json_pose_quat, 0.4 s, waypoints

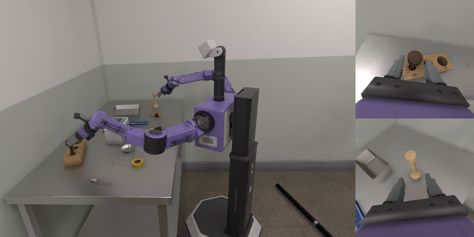R 668 -304 146, 76 -19 -62, -24 -97 0, 54. L 623 580 143, 77 32 -56, 38 -92 0, 54. Base. Camera -412 1219 677, 48 -79 -38, -86 -51 -4
{"right": {"position": [0.668, -0.304, 0.146], "rotation": [0.054, 0.893, -0.106, 0.434], "gripper": 0.054}, "left": {"position": [0.623, 0.580, 0.143], "rotation": [0.092, -0.866, -0.172, -0.460], "gripper": 0.054}, "base": [0.000, 0.000, 0.000]}

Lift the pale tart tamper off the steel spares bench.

{"right": {"position": [0.667, -0.304, 0.146]}, "left": {"position": [0.584, 0.563, 0.184], "rotation": [0.092, -0.867, -0.172, -0.459]}}
